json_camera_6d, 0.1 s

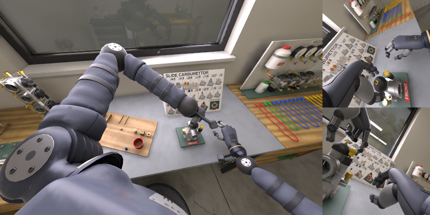R 317 127 636, -16 -5 99, 5 -100 -4, 23, tips 15 28 124, 24 66 125, 6 66 126, -10 40 66, -21 39 60. L 180 81 574, 0 67 74, -73 51 -46, 51, tips 15 -14 124, 24 -80 125, 6 -80 125, -10 -41 65, -21 -39 59. Base. Head 32 48. Camera 631, 0 -67 -74
{"right": {"position": [0.317, 0.127, 0.636], "rotation": [-0.985, -0.046, -0.164, 0.053, -0.998, -0.041], "gripper": 0.023, "thumb": [0.015, 0.028, 0.124], "index": [0.024, 0.066, 0.125], "middle": [0.006, 0.066, 0.126], "ring": [-0.010, 0.040, 0.066], "little": [-0.021, 0.039, 0.060]}, "left": {"position": [0.180, 0.081, 0.574], "rotation": [0.687, 0.542, -0.484, -0.727, 0.510, -0.460], "gripper": 0.051, "thumb": [0.015, -0.014, 0.124], "index": [0.024, -0.080, 0.125], "middle": [0.006, -0.080, 0.125], "ring": [-0.010, -0.041, 0.065], "little": [-0.021, -0.039, 0.059]}, "base": [0.000, 0.000, 0.000], "head": [0.566, 0.838]}

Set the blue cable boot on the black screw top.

{"right": {"position": [0.317, 0.127, 0.636], "rotation": [-0.986, -0.046, -0.163, 0.053, -0.998, -0.041], "gripper": 0.023, "thumb": [0.014, 0.028, 0.124], "index": [0.023, 0.066, 0.125], "middle": [0.005, 0.066, 0.126], "ring": [-0.010, 0.040, 0.066], "little": [-0.022, 0.039, 0.060]}, "left": {"position": [0.180, 0.070, 0.561], "rotation": [0.686, 0.542, -0.485, -0.727, 0.510, -0.460], "gripper": 0.051, "thumb": [0.016, -0.014, 0.124], "index": [0.024, -0.079, 0.125], "middle": [0.006, -0.079, 0.125], "ring": [-0.010, -0.041, 0.065], "little": [-0.021, -0.039, 0.059]}, "base": [0.000, 0.000, 0.000], "head": [0.565, 0.838]}
